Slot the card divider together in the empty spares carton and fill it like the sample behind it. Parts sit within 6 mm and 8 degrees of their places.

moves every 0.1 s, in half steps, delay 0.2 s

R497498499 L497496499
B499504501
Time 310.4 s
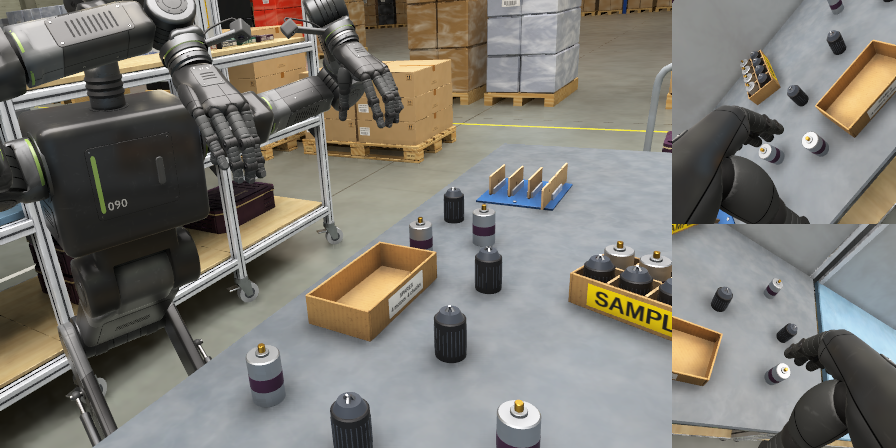C521 R460548442500600500562500421096t515488623i521606624m504606625r487607622l472604602e380513416 L507551517500600500438500579096t515512623i521394624m504394625r487393622l472396602e497546601

B498514503
B495526506
B493538509
B491546511
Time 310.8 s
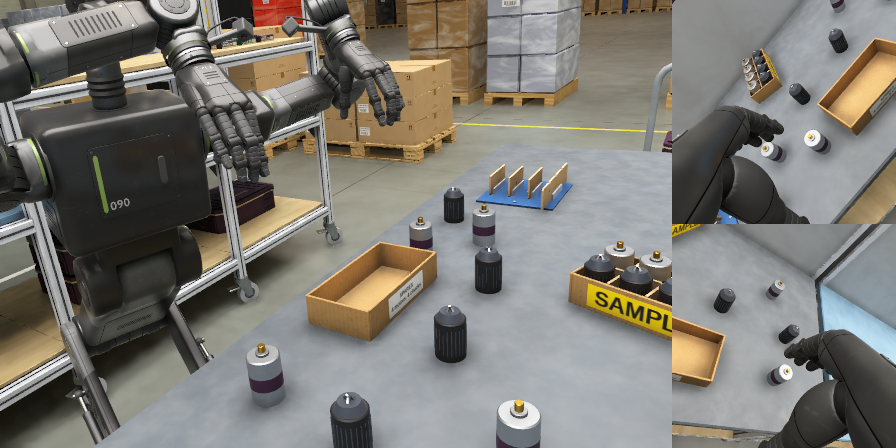C521 R462548444500600500562500422096t515488623i521606624m504606625r487607622l472604602e382513418 L508550519500600500438500578096t515512623i521394624m504394625r487393622l472396602e498546603

B491549512
L498500501 B491548512
B492543510
B493535508
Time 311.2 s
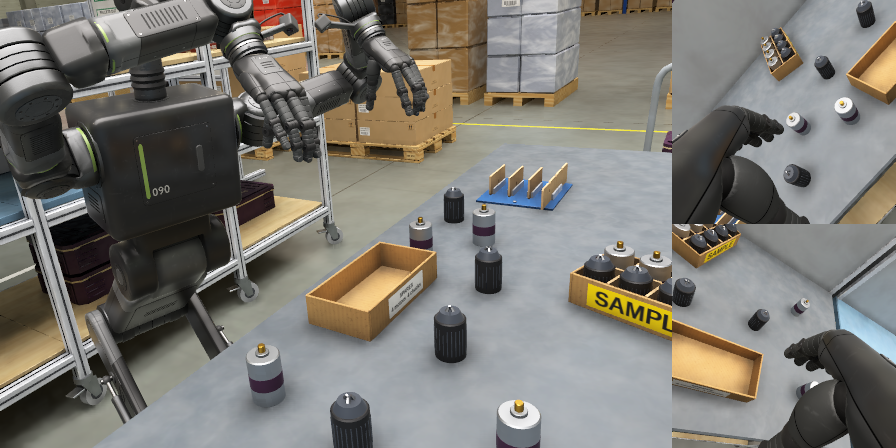C521 R481548467499600499565500424096t515488623i521606624m504606625r487607622l472604602e402513437 L525551544499600500435500576096t515512623i521394624m504394625r487393622l472396602e510546627

B495524506
B498511503
hold
hold
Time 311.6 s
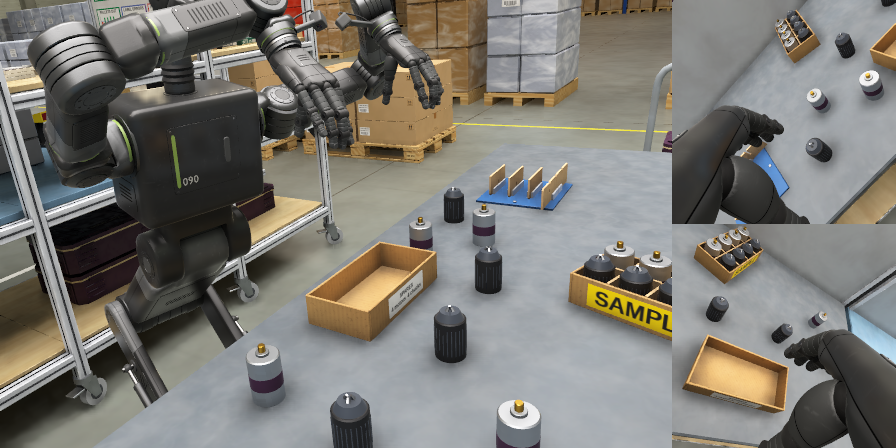C521 R489548477499600499567500425096t515488623i521606624m504606625r487607622l472604602e410513445 L532551555500600500433500575096t515512623i521394624m504394625r487393622l472396602e516546637

hold
hold
hold
hold
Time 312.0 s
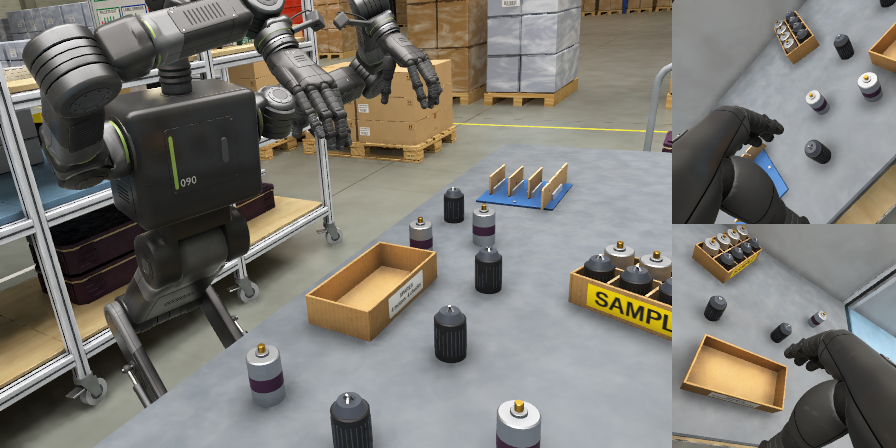C521 R488548475500600500566500425096t515488623i521606624m504606625r487607622l472604602e410513445 L531551553500600500434500575096t515512623i521394624m504394625r487393622l472396602e516546637

hold
hold
hold
hold
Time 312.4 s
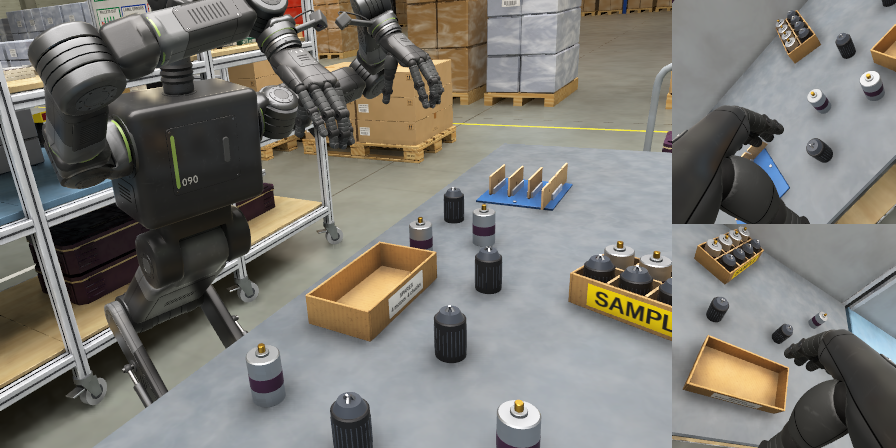C521 R489548476500600500566500425096t515488623i521606624m504606625r487607622l472604602e411513445 L531551554500600500433500575096t515512623i521394624m504394625r487393622l472396602e516546637

hold
Li501500500r500516501l500505502
Li502500500m501500500r500543492l502529507
Li502500500m502500500r502562465l506557491
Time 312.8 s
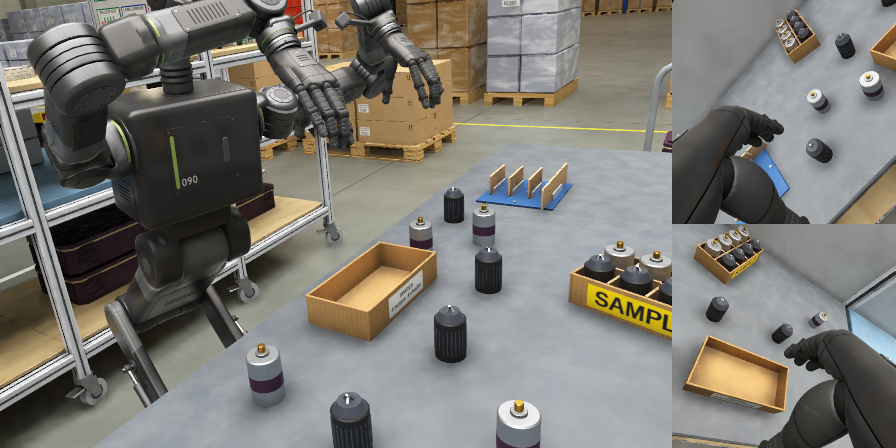C521 R489548476500600500566500425096t515488623i521606624m504606625r487607622l472604602e411513445 L531551554500600500433500575096t515512623i521394624m504394625r487397622l472397603e516546637

Lr503547448l507557463
Ll504531455
Lr501503481l501507468
Ll500500490
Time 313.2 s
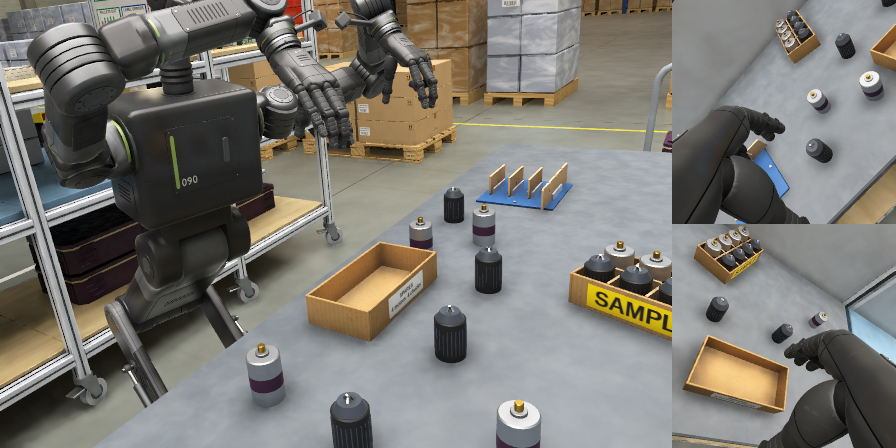C521 R489548476500600500566500425096t515488623i521606624m504606625r487607622l472604602e411513445 L531551554500600500433500575096t515512623i523394624m506394625r490461574l479462573e516546637

R497498497 L499498498t500499500i500505501m500502500r500499496l501500495
R481498477 L525506500500498500500t500493501i500510501m500507500
R460500451 L558516503500496500500t500489501i501514501m500512500
R444500430 L580524506500494500500t500485501i501512500m500512500
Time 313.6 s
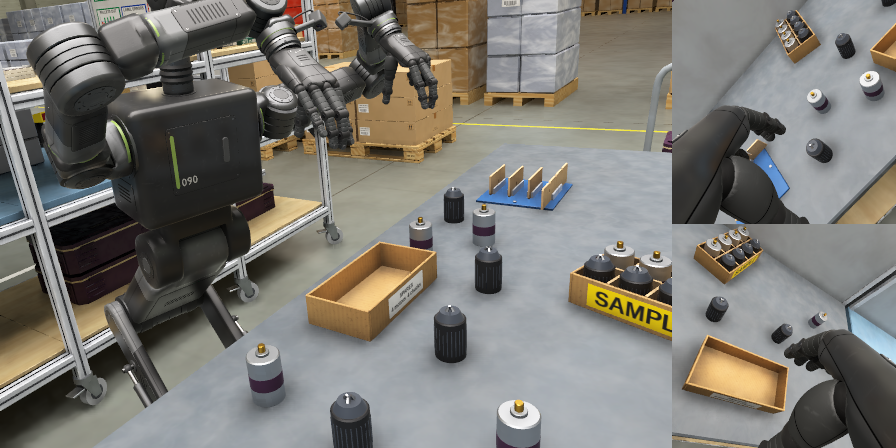C521 R488548474500600500567500425096t515488623i521606624m504606625r487607622l472604602e409513444 L534552554500600500433500574096t515510624i523400625m506397625r490460567l479461560e515546638

R436500420 L594528508499492498500t500487500i500511500m500512500
R433502415 L601532510499492498500t500488500i500511500m500512500
R433502417 L603534511501492497500t500487500i500512500m500512500
R433502417 L603534509501492497500t500487500i500511500m500512500
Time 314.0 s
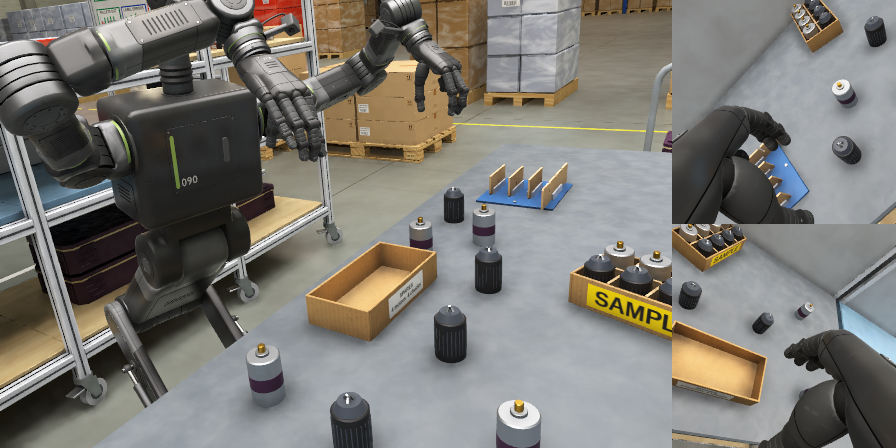C521 R477549460500600500566500425096t515488623i521606624m504606625r487607622l472604602e397517437 L551557556499600500430500571067t515495624i524414626m506411625r490460566l479461559e513544640

R433502417 L601532510499490498500t500489500i500512500m500512500
R433502415 L603532509500490500500t500491500i500513500m500512500
R433500415 L603532509500492500500t500491500i500506500m500512500
R433500415e420528496 L602532507499492498500t500491500i500505500m500505500
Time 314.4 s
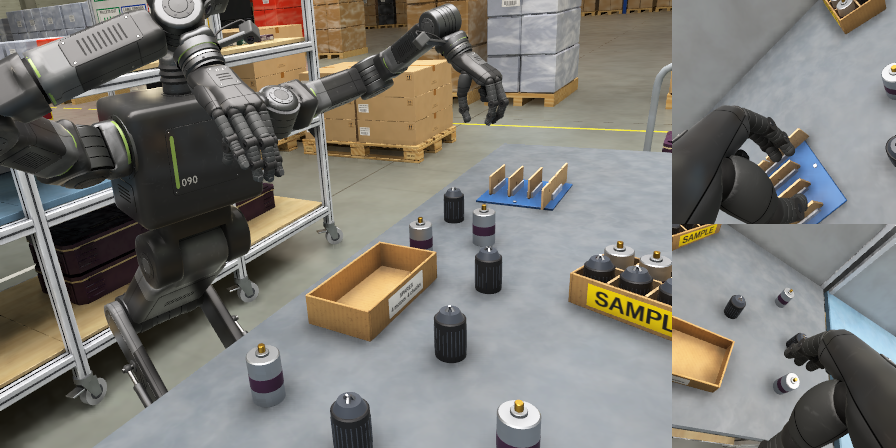C521 R463550442500600500567500425096t515488623i521606624m504606625r487607622l472604602e379524430 L573565559499600500425500566037t515480624i524429626m506426625r490460566l479461559e517548636

R433500417e424526501 L601532510501492497500t500497500m500505500
R431500418e429530503 L596538509501492497500t500496500
R433502417e436532505 L594546508499492498500t500497499i499503499m500503499r500500499
R438502424e446524508 L585556507499492498500t500498500i500500499m501500500
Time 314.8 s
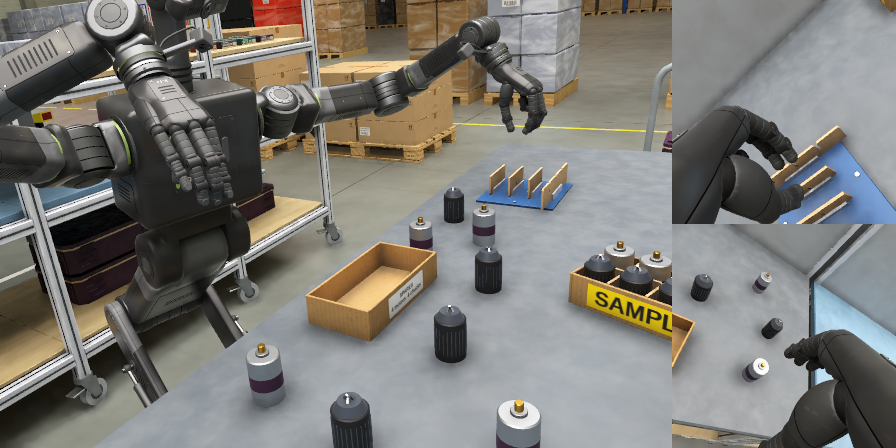C521 R448550424500600500567500425096t515488623i521606624m504606625r487607622l472604602e361530428 L596573561499600500422499562021t515472625i524436626m506435626r490460566l479461559e526558626

R445500434 L572562505501492497500
R464498457499500498500 L554560504501492497500i500499500
R484500484 L539552503499494498500
R496498499 L522532503
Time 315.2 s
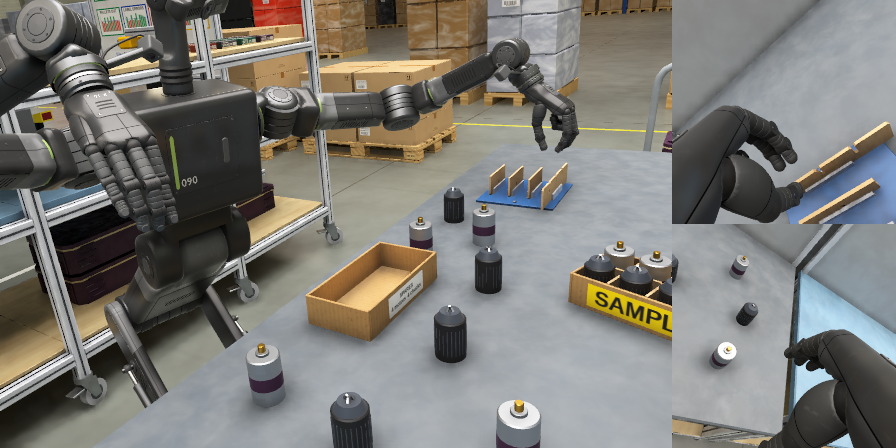C521 R436550408500600500567500425096t515488623i521606624m504606625r487607622l472604602e350536430 L613586562499600500418499557018t515470624i524437625m507436625r490460566l479461559e532565614

L506510500
hold
hold
hold
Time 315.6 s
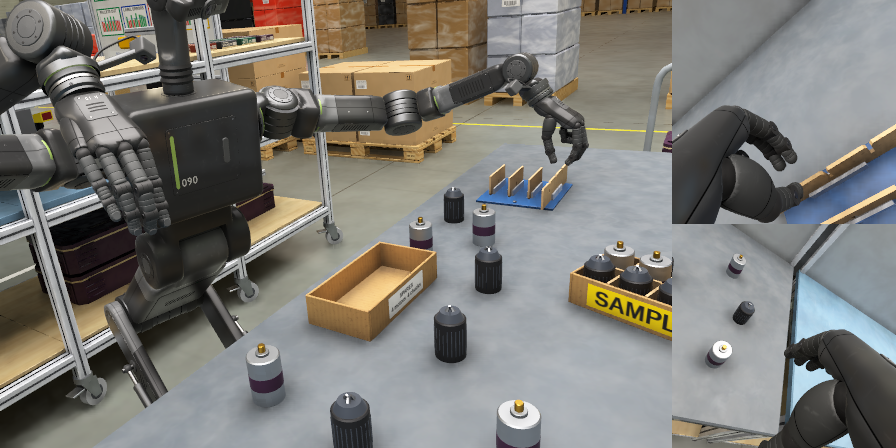C521 R436551407500600500567500425096t515488623i521606624m504606625r487607622l472604602e348537430 L618592563500600500417500556019t515470625i523437625m507436625r490460566l479461559e533568611

hold
hold
R496496499 L496492501
hold
hold
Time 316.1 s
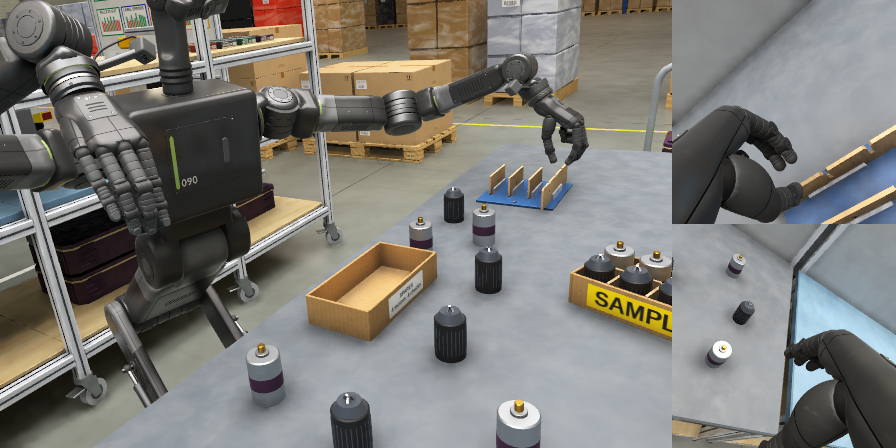C521 R436550407500600500567500425096t515488623i521606624m504606625r487607622l472604602e348537430 L618592563500600500417500556019t515470625i523437625m507436625r490460566l479461559e533568611

hold
L496512501500498500500
L496528501
L496536501
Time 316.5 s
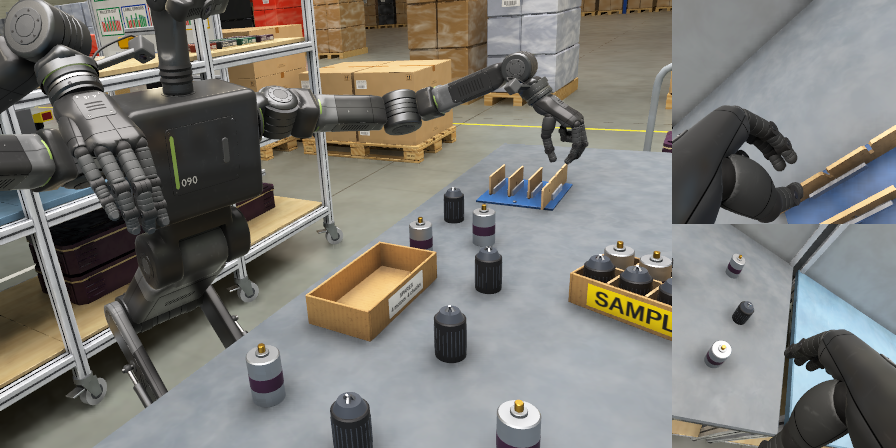C521 R436550407500600500567500425096t515488623i521606624m504606625r487607622l472604602e348537430 L618592563500600500417500556019t515470625i523437625m507436625r490460566l479461559e533568611

R496498501 L496534501
L496528501502498499500
L496518501
L496508501
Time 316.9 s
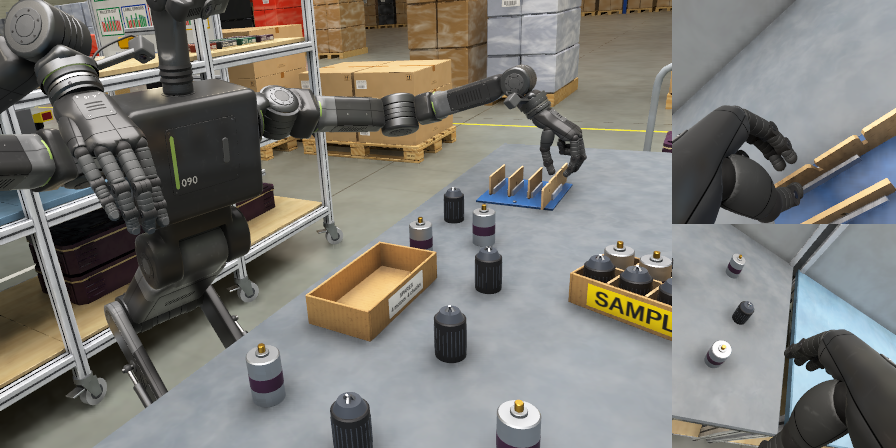C521 R436550407500600500567500425096t515488623i521606624m504606625r487607622l472604602e348537430 L617600563500600500416500555019t515470625i523437625m507436625r490460566l479461559e532570613

hold
hold
Lt500494500i500504501m500505500
hold
Lt500494500i500505500m500506500
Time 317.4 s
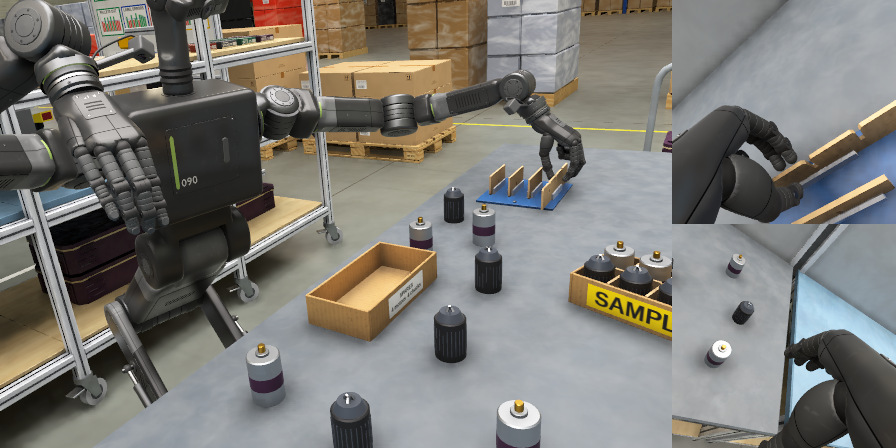C521 R436550407500600500567500425096t515488623i521606624m504606625r487607622l472604602e348537430 L617602563500600501416500554018t515470625i523437625m507436626r490460566l479461559e531570614

Lt500495500i500507500m500506500
Lt500495500i500506500m500506500
Lt500495500i500507500m499506500
L498482501t500496499i500503499m499502499
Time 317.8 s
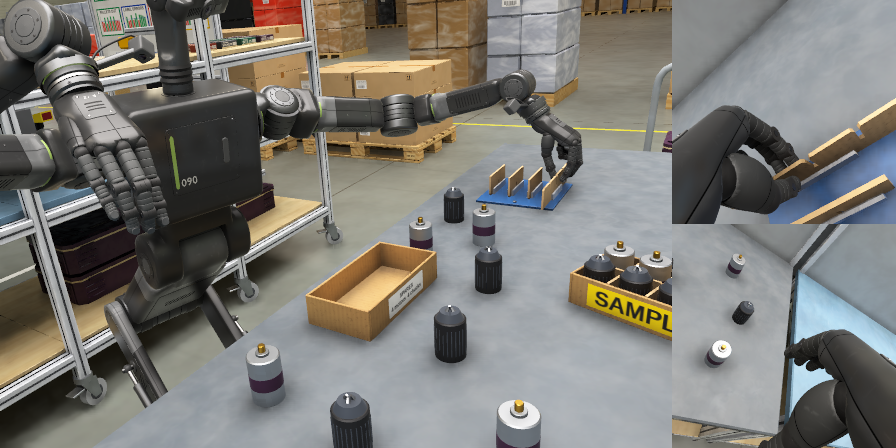C521 R436550407500600500567500425096t515488623i521606624m504606625r487607622l472604602e348537430 L617602563500600501416500554003t515462625i524445626m507445626r490460566l479461559e531570614

L498452501t501488495i499506497m499505497r500500498l500500499
L495420498t502481492i498509495m499508495r500500497l500500497
L491400493t503478490m500508495r500500497e512474479
L477408476499502498500t503477491i497509495m500510495r500500497l501499497e511474483
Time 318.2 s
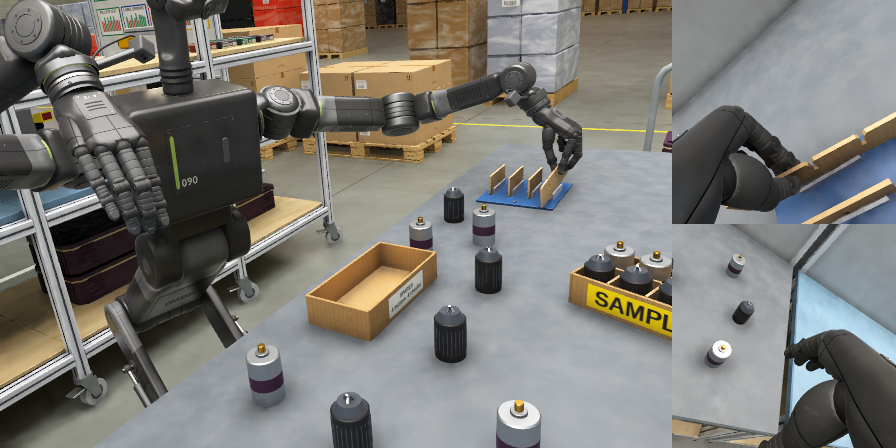C521 R436550407500600500567500425096t515488623i521606624m504606625r487607622l472604602e348537430 L617596563500600501416500554000t515462625i524448626m506447625r490460565l479461559e532569613

L458430451499504498500t502479492i497511496r500500497
L442460431500504500500m498511495r500500497l501499498
L434482419500504500500i497512495r500500497l500500498
L431496416500506500500
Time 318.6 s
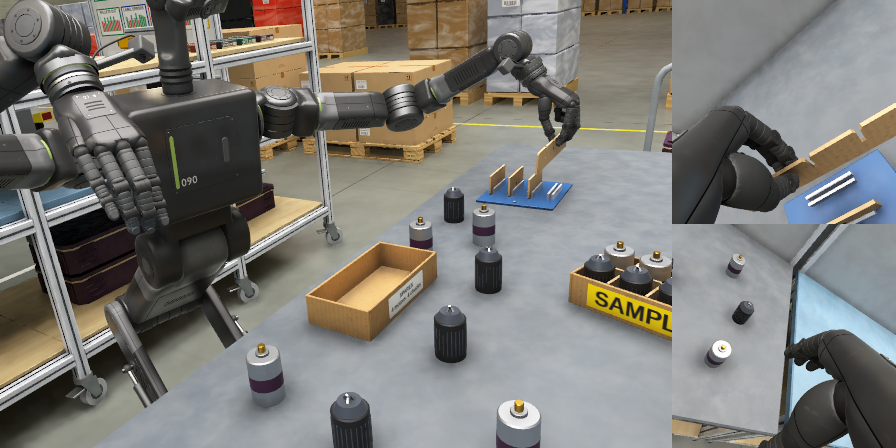C521 R436550407500600500567500425096t515488623i521606624m504606625r487607622l472604602e348537430 L611579556501600500417501556000t515460624i524447626m508446625r490460561l479460555e534565610

L430498414498506501500t503479492r500499498l500500498
L431498416498506501500
L431498416
L431496416499504498500r499499498l500499499
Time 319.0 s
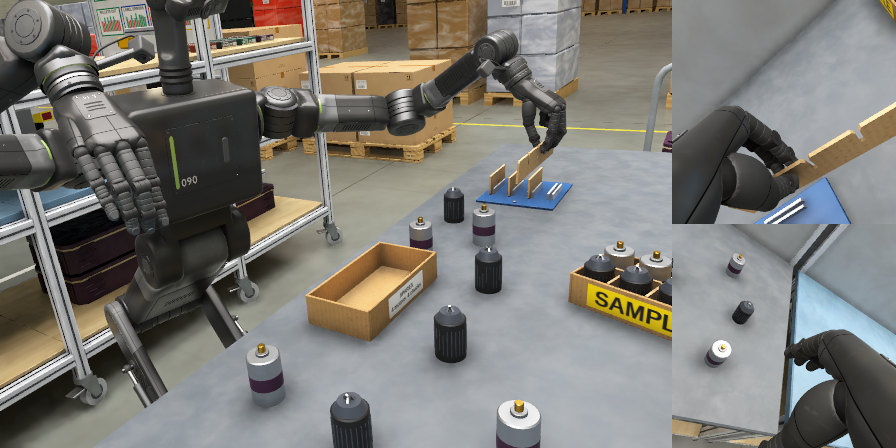C521 R436550407500600500567500425096t515488623i521606624m504606625r487607622l472604602e348537430 L597578537501600500419501559000t515460624i523447626m505446626r491460558l479460553e535567607

L431496416499506498500
L431498416498506501500e510508450
L431496416498506501500r500498499l500499499
L431496418500506500500
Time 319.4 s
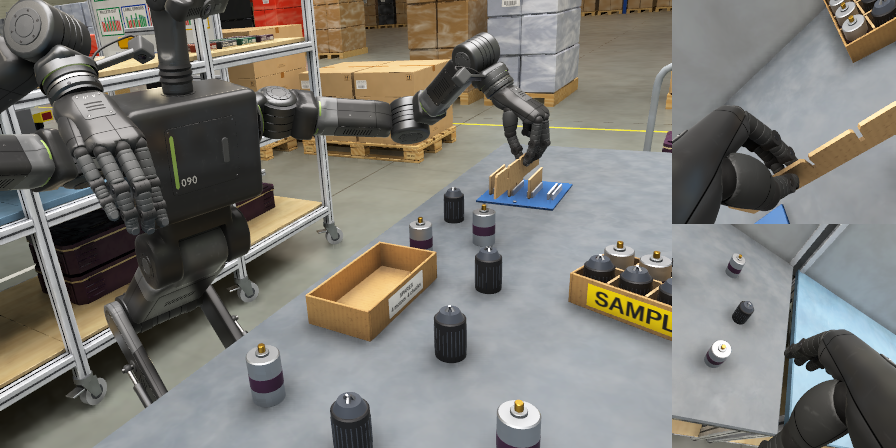C521 R435550407500600500567500425096t515488623i521606624m504606625r487607622l472604602e348537430 L580578516502600499422502562000t515460624i523447626m505446626r490459556l478459551e537571595

L431498416500506500500
L429498419497506499500
L428498421497506499500
L426498422
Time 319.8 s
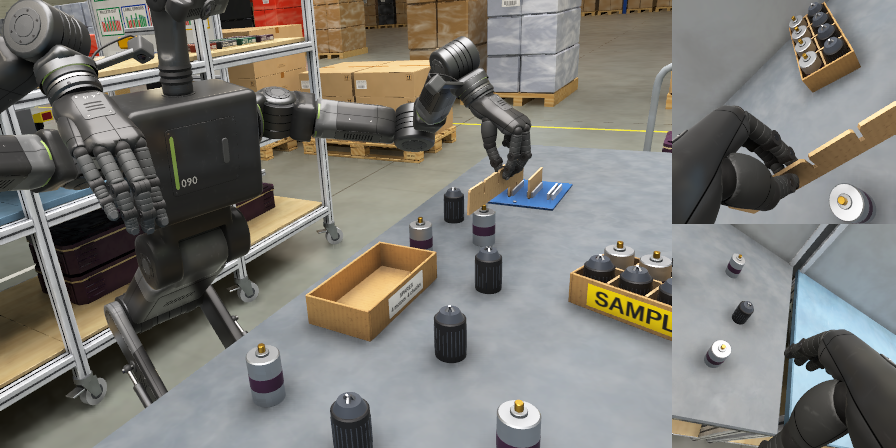C521 R435550407500600500567500425096t515488623i521606624m504606625r487607622l472604602e348537430 L568578500502600499424502565000t515460624i523447626m505446626r490457556l478458551e539572584

R499498503 L424498427500504500500
L419498431500506500500
L414498437499506498500e486496435
L409498440497506499500
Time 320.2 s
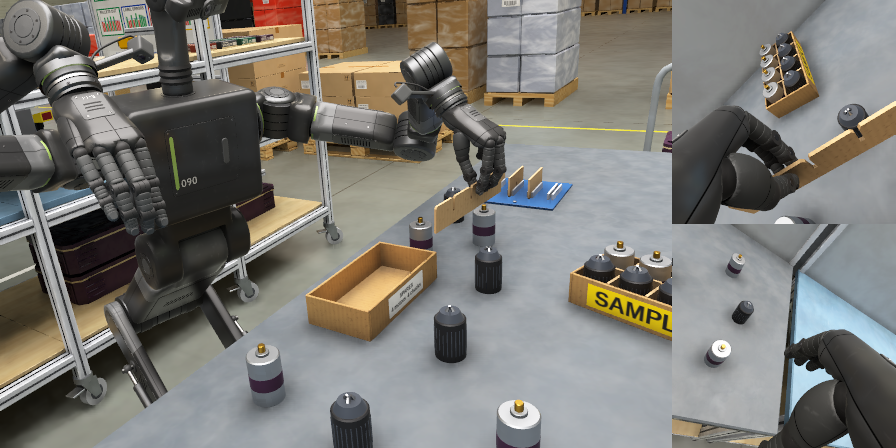C521 R435550407500600500567500425096t515488623i521606624m504606625r487607622l472604602e348537430 L551578483503600498427503568000t515460624i523447626m505446626r490457556l478458551e538574568

L409498445497506499500
L406498450500506500500
L405498451500504500500e475492433
L410506455500504500500e481480445
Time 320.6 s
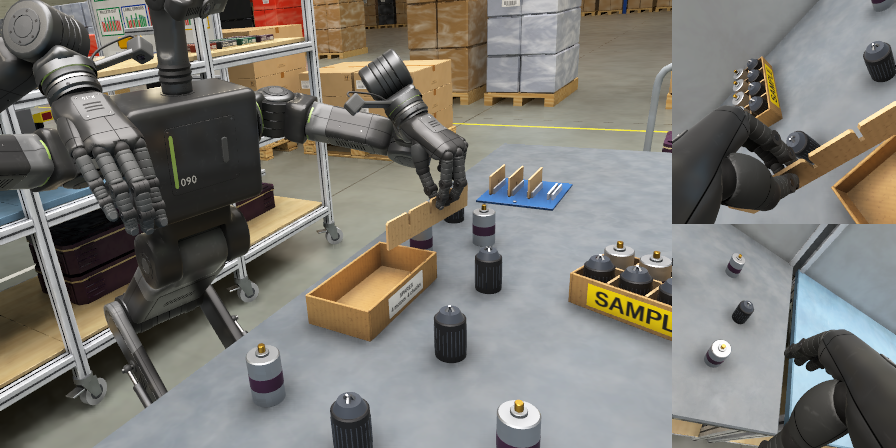C521 R435550407500600500567500425096t515488623i521606624m504606625r487607622l472604602e348537430 L529578468504600498430504571000t515460624i523447626m505446626r490457556l478458551e532573550

L419520460498506501500e480490456
L440536472498506501500e482512472
L468550486499504498500
L489542498
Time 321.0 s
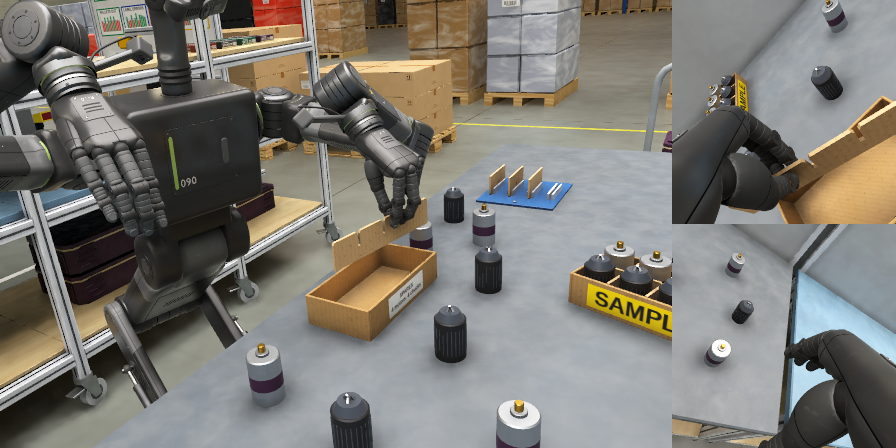C521 R435550407500600500567500425096t515488623i521606624m504606625r487607622l472604602e348537430 L513581459504600497433505574000t515460624i523447626m505446626r490457556l478458551e529571541

L499520503498502501500
L501502504t502479491
hold
hold
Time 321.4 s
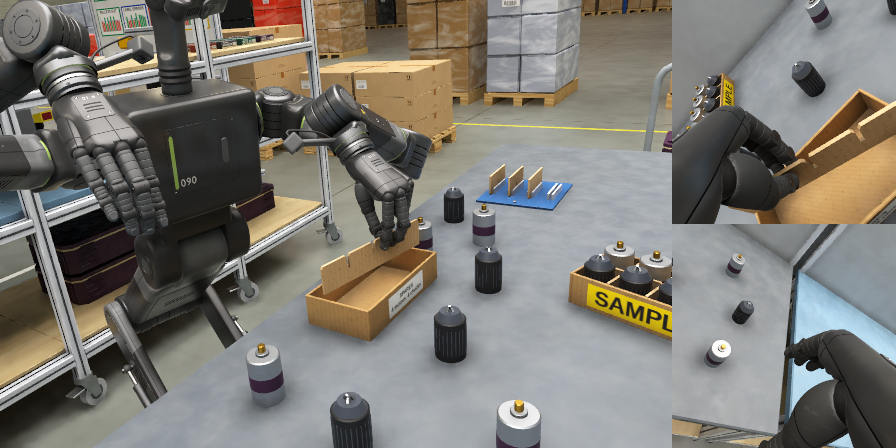C521 R435550407500600500567500425096t515488623i521606624m504606625r487607622l472604602e348537430 L511588458504600496434506575000t515460624i523447626m505446626r490457556l478458551e528575541

hold
hold
L501500504
L504500505
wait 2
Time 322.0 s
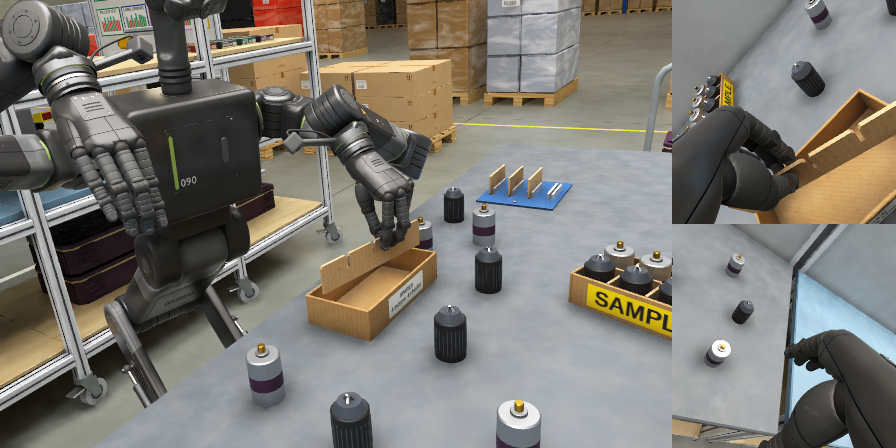C521 R435550407500600500567500425096t515488623i521606624m504606625r487607622l472604602e348537430 L511589458504600496434505575000t515460624i523447626m505446626r490457556l478458551e528576541

L499498503
hold
L498500507494500500500
L498504511488500502500
L497514510490500501500
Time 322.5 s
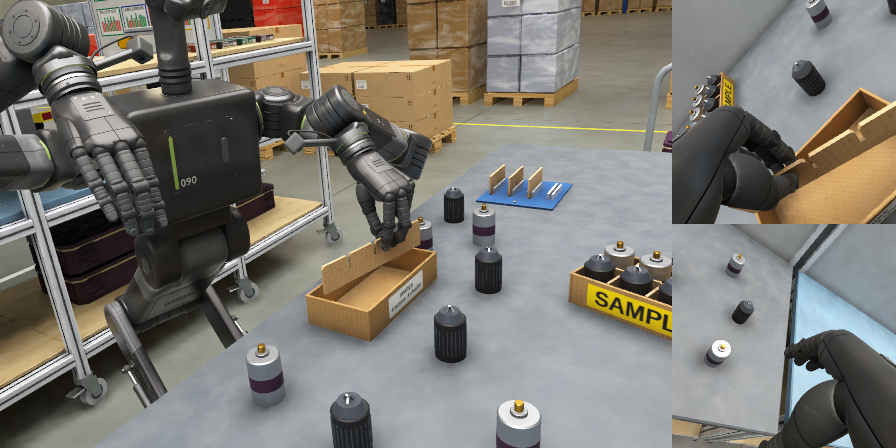C521 R435550407500600500567500425096t515488623i521606624m504606625r487607622l472604602e348537430 L511589459504600495434507575000t515460624i523447626m505446626r490457556l478458551e528576542

L500524506
L499528503500492500500
L498528505500482500500
L494524506500478500500
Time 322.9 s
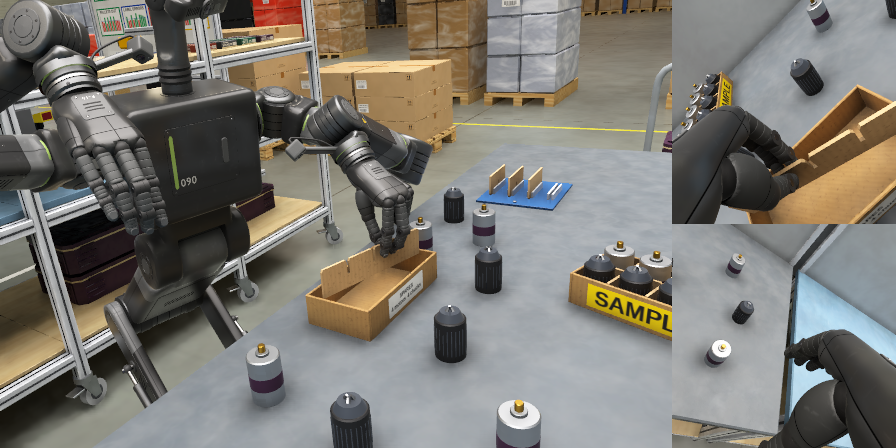C521 R435550407500600500567500425096t515488623i521606624m504606625r487607622l472604602e348537430 L510594460504599491432509573000t515460624i523447626m505446626r490457556l478458551e528581545

L496520506500480500500
L498520505500482500500
L498518505500484500500
L497512503500488500500
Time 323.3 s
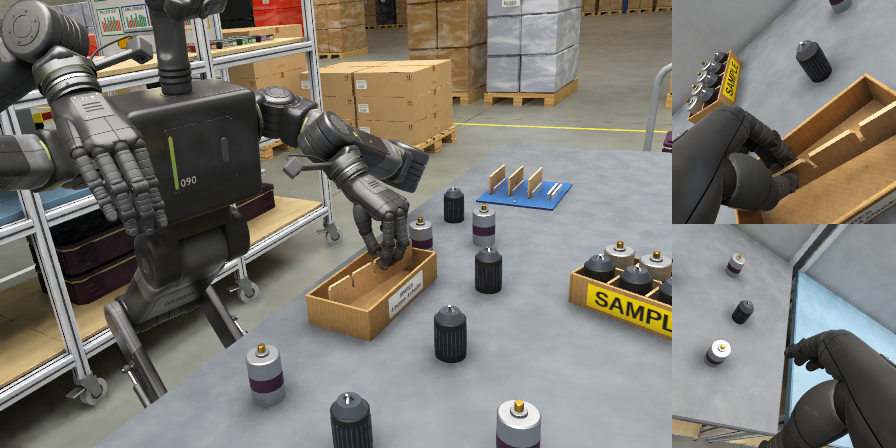C521 R435550407500600500567500425096t515488623i521606624m504606625r487607622l472604602e348537430 L510599460505600491422509562000t515460624i523447626m505446626r490457556l478458551e526584543

L499510503500490500500
L499508503
L499504504
L499502504500498500500
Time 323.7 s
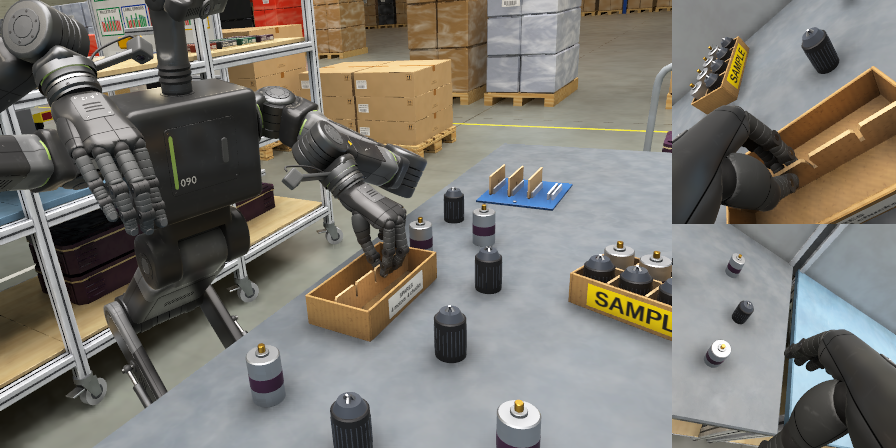C521 R435550407500600500567500425096t515488623i521606624m504606625r487607622l472604602e348537430 L509602460506600492418509556000t515460624i523447626m505446626r490457556l478458551e525585541

L501502502
Lt501480492i497513495m500511494
hold
hold
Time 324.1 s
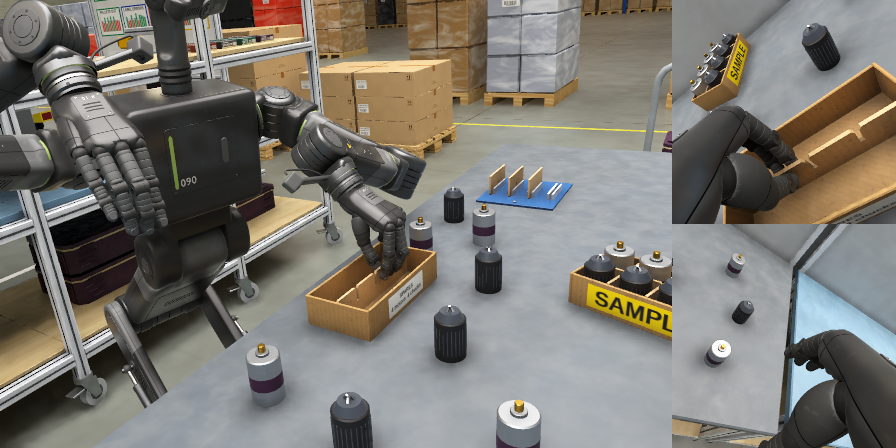C521 R435550407500600500567500425096t515488623i521606624m504606625r487607622l472604602e348537430 L509603460506600492417509555000t515460624i523447626m505446626r490457556l478458551e524586541

Lt501490496i499507497m500506497
Lt500499500i501500500m499500500
Lt500501500i500499500m499499500
Lt500501500i500498500m499498500
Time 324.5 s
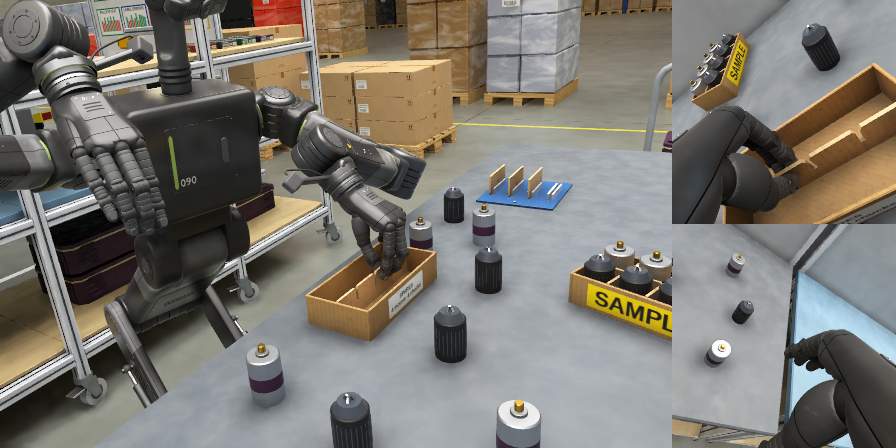C521 R435550407500600500567500425096t515488623i521606624m504606625r487607622l472604602e348537430 L509602460506600492417509555001t515462625i524446626m506446626r490457556l478458551e524586541

Lt500501500i500498500m500498500
Lt500502500i500497500m500497500
Lt500508500i499491500m500492500r500502504l500501503
L499498504t500507499i500493499r500501504
Lr500502507l501502506
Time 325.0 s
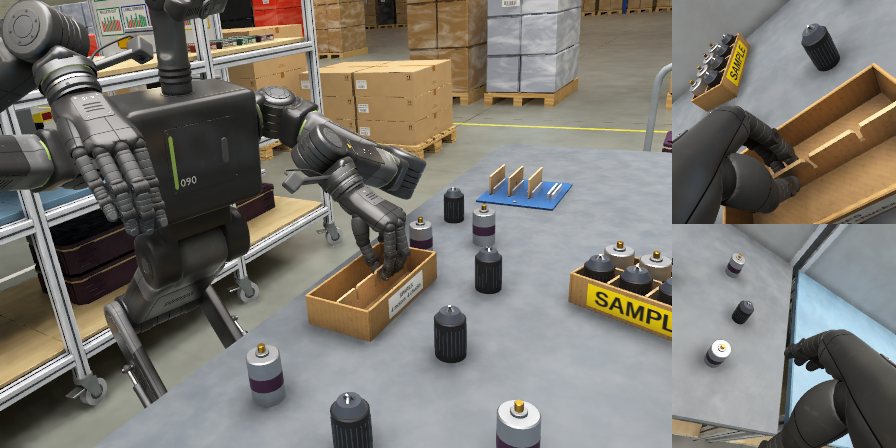C521 R435550407500600500567500425096t515488623i521606624m504606625r487607622l472604602e348537430 L509603460506600492417509555005t514463625i524444626m505443626r490457556l478458551e524586541

Lm501499500l500501503
L501498502t501500500r500500503
Lr500500502l500500502
L501480502r500500502
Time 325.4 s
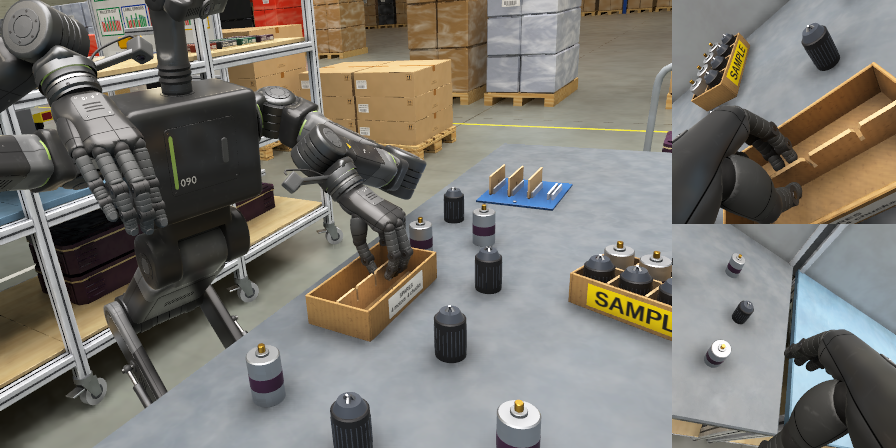C521 R435550407500600500567500425096t515488623i521606624m504606625r487607622l472604602e348537430 L509603461506600492417509555018t514470624i524437625m506436626r490459563l478460556e524586541

L501446502e506466485
L504416505r500500502l501500501e516436484
L510398509l501500501e525408491
L534412518e534402520
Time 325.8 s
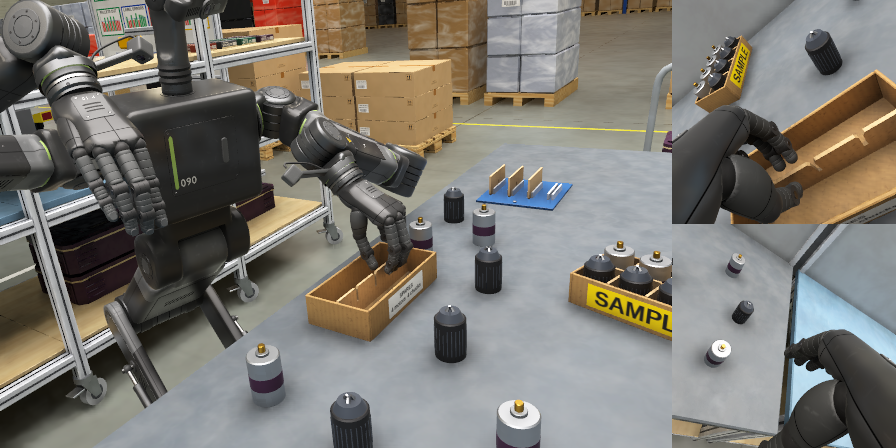C521 R435550407500600500567500425096t515488623i521606624m504606625r487607622l472604602e348537430 L509595460506600492417509555018t515469624i524437625m506437626r490459565l478460558e526578539

L566442530l500501501e545412556
L588470541501500502500e544442578
L599488546503500501500e534476579
L599496548
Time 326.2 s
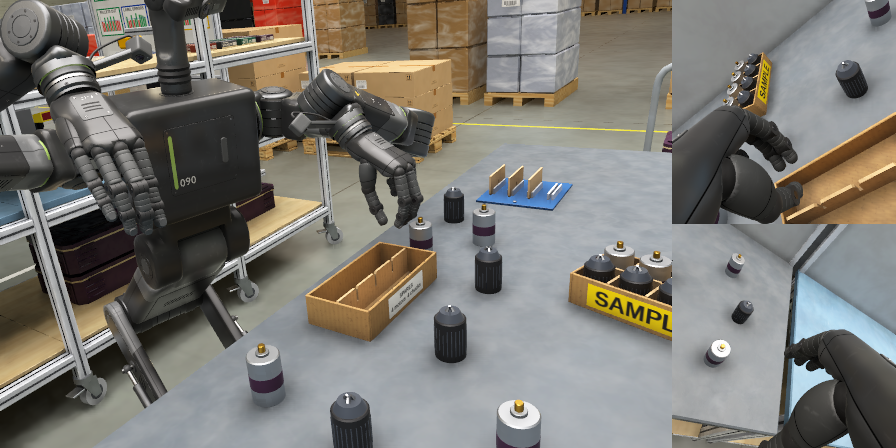C521 R435551407500600500567500425096t515488623i521606624m504606625r487607622l472604602e348537430 L519580465506600492417509555018t515469624i524437625m506437626r490459566l479461559e534561549

L597498549501500502500
L594498552501500502500
L594498558
L590498564502500499500e510498577
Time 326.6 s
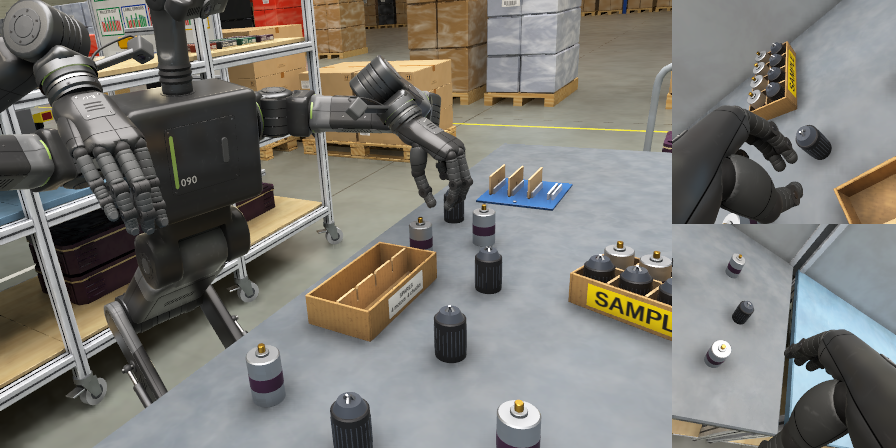C521 R435550407500600500567500425096t515488623i521606624m504606625r487607622l472604602e348537430 L540579475504600494417507555018t515469624i524437625m506437626r490459566l479461559e539561565

L584498570503500501500e505502570
L579498576
L573498583
L566496585500500500500
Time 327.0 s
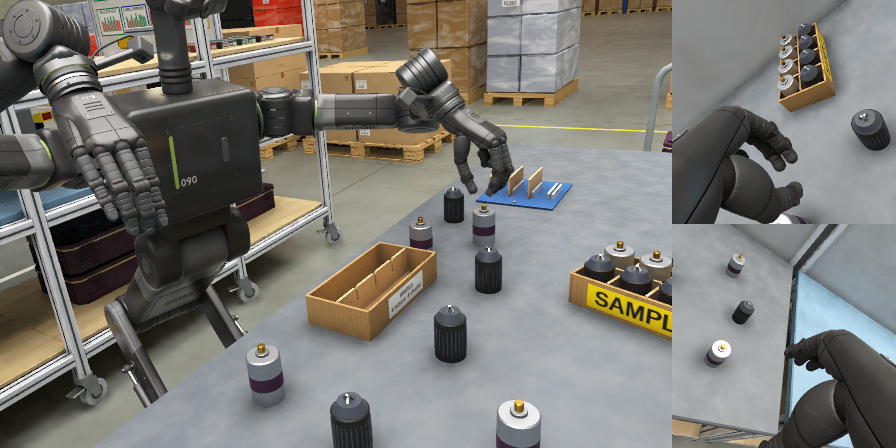C521 R435550407500600500567500425096t515488623i521606624m504606625r487607622l472604602e348537430 L557579487504600495417506556018t515469624i524437625m506437626r490459566l479461559e540561577

L561498591503500501500
L556498593
L552498596
L552498596501498502500
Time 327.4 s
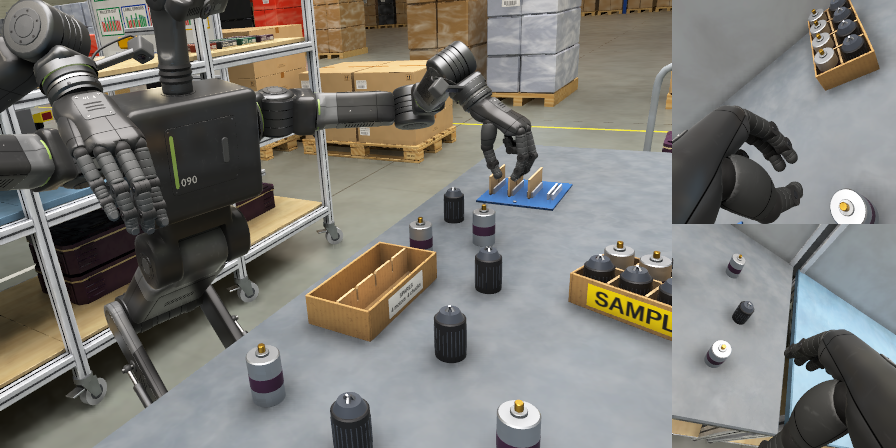C521 R435550407500600500567500425096t515488623i521606624m504606625r487607622l472604602e348537430 L574579508503600496417505556018t515469624i524437625m506437626r490459566l479461560e538561598

L552498596
L552498594503500501500
L552498594
L552496594
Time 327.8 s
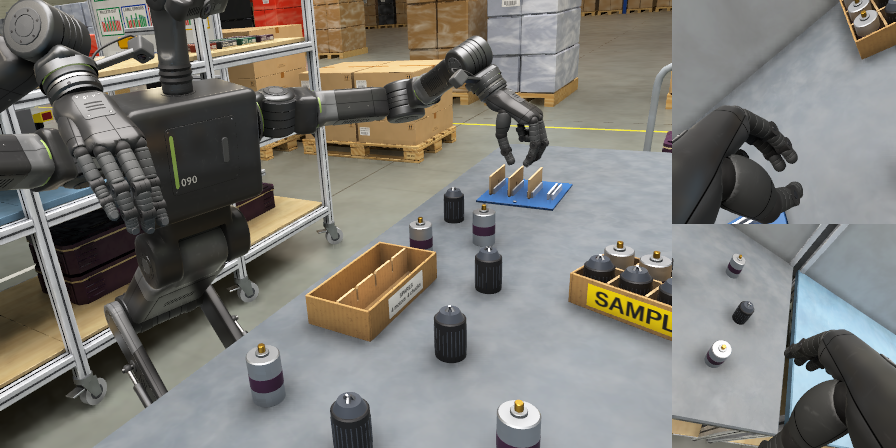C521 R435550407500600500567500425096t515488623i521606624m504606625r487607622l472604602e348537430 L584579526502600496417504555018t515469624i524437625m506437626r490459566l479461559e535560610

L552496596502500499500
L552498596
L550500595503500501500
L547512587
